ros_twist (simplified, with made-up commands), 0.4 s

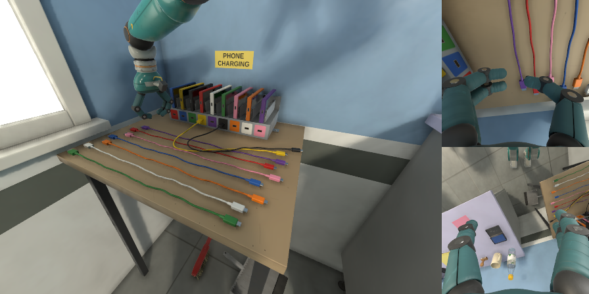R 360 -92 447, 0 0 -100, 0 100 0, 126, tips 0 -75 146, 12 74 147, -12 74 147. L 381 607 54, 0 7 -100, -100 -9 -1, 26, tips 0 22 130, 12 -21 131, -12 -21 131. Base. Head 46 31. Camera 171 65 254, 60 62 -52, 72 -70 0

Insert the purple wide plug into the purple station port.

right_twist: {linear: {x: 0.000, y: 0.000, z: 0.000}, angular: {x: 0.00, y: 0.00, z: 0.00}}
right_gripper: {position: 0.126}
right_thumb: {thumb_x: 0.000, thumb_y: 0.000, thumb_z: 0.000}
right_index: {index_x: 0.000, index_y: 0.000, index_z: 0.000}
right_middle: {middle_x: 0.000, middle_y: 0.000, middle_z: 0.000}
left_twist: {linear: {x: -0.044, y: 0.073, z: -0.045}, angular: {x: 0.00, y: 0.03, z: 0.64}}
left_gripper: {position: 0.026}
left_thumb: {thumb_x: 0.000, thumb_y: 0.000, thumb_z: 0.000}
left_index: {index_x: 0.000, index_y: 0.000, index_z: 0.000}
left_middle: {middle_x: 0.000, middle_y: 0.000, middle_z: 0.000}
cmd_vel: {linear: {x: 0.000, y: 0.000}, angular: {z: 0.000}}
head: {pan: 0.00, tilt: 0.00}
